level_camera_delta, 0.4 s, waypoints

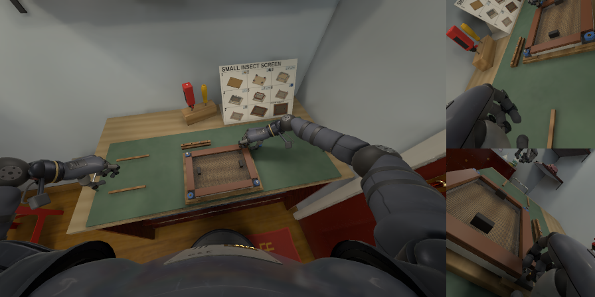R 114 605 423, -34 94 -3, -94 -34 -9, 21, tips 16 22 106, 17 72 108, 6 43 74, -10 40 66, -22 39 59. L -404 499 212, 0 100 0, -67 0 -74, 8, tips 17 -31 106, 18 -64 108, 6 -44 74, -10 -40 66, -22 -39 59. Base. Head 0 55. Camera 1456, 0 82 57, 100 0 0

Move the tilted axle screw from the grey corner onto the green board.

R508501502500500500501t500500500i500499500m499500500r500500499l501500500 L500500500500500500499i500500500m500500500r500500499l500500500 B500500500
